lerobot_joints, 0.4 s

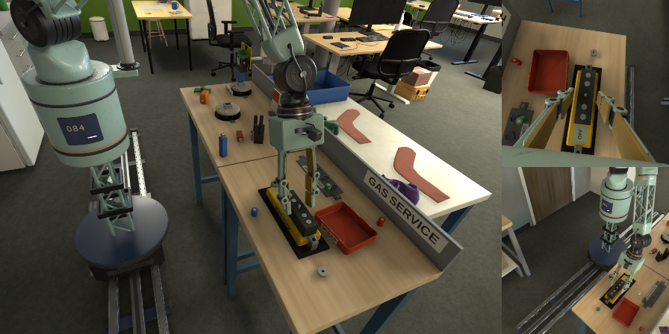R joints -44 52 96 -43 22 -97, 752 571 90, 36 0 -93, -1 -100 0, 62. Torso joints 290. Camera 1197 209 646, -71 33 -62, 38 92 5
{"j1.pos": -43.7, "j2.pos": 52.2, "j3.pos": 95.8, "j4.pos": -42.7, "j5.pos": 21.9, "j6.pos": -96.9, "grip.pos": 35, "t1.pos": 289.5}

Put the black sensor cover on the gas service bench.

{"j1.pos": -43.6, "j2.pos": 53.0, "j3.pos": 95.6, "j4.pos": -43.1, "j5.pos": 21.4, "j6.pos": -96.6, "grip.pos": 35, "t1.pos": 289.6}
